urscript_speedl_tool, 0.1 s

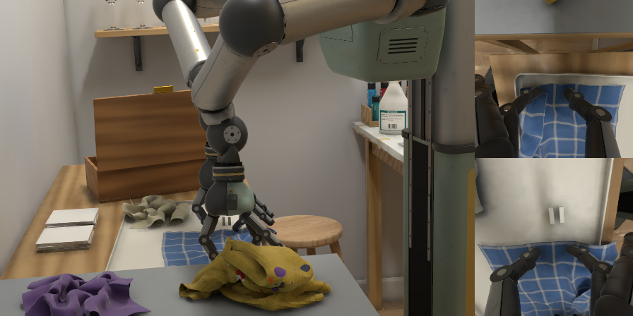R -54 489 1552, 0 100 -1, 100 0 2, 39, tips 0 -29 145, 23 103 129, 0 28 146, -23 101 130. L -33 487 1328, -1 98 -18, -100 -1 0, 33, tips 0 25 147, 23 -103 129, 0 -26 148, -23 -101 130. Base. Camera 511, -1 22 98, 100 5 0

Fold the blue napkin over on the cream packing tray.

speedl(in_tool([0.000, 0.000, 0.000, 0.00, 0.00, 0.00]), a=5) # right
rq_move(195) # right
set_thumb([0.000, 0.020, -0.010]) # right
set_index([0.000, 0.000, 0.000]) # right
set_middle([0.000, 0.000, 0.000]) # right
set_ring([0.000, 0.000, 0.000]) # right
speedl(in_tool([0.000, 0.000, 0.000, 0.00, 0.00, 0.00]), a=5) # left
rq_move(178) # left
set_thumb([0.000, 0.000, 0.000]) # left
set_index([0.000, 0.000, 0.000]) # left
set_middle([0.000, 0.000, 0.000]) # left
set_ring([0.000, 0.000, 0.000]) # left
set_base([0.000, 0.000, 0.00])
